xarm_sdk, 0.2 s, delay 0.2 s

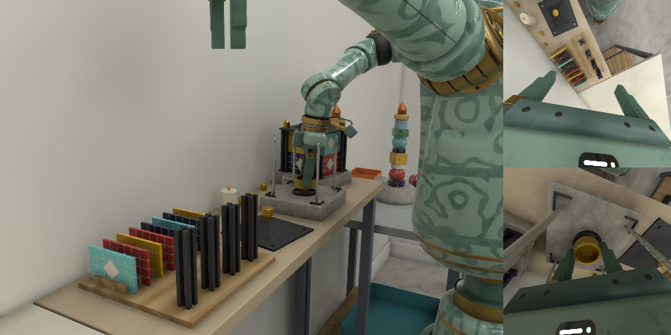R 426 -32 70, 12 8 -99, -56 83 0, 47. L 360 360 388, 0 0 -100, -78 62 0, 110. Base. Camera -83 943 379, 55 -80 -25, -83 -56 0
right.set_servo_cartesian([425.8, -32.1, 69.7, -180.0, 8.0, -145.9])
right.set_gripper_position(363)
left.set_servo_cartesian([360.1, 359.9, 387.8, 179.8, -0.2, -128.5])
left.set_gripper_position(850)
base.move(0.0, 0.0, 0.0)

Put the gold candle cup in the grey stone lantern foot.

right.set_servo_cartesian([426.2, -31.0, 66.5, -180.0, 8.0, -145.9])
right.set_gripper_position(286)
base.move(0.2, -0.1, 0.0)
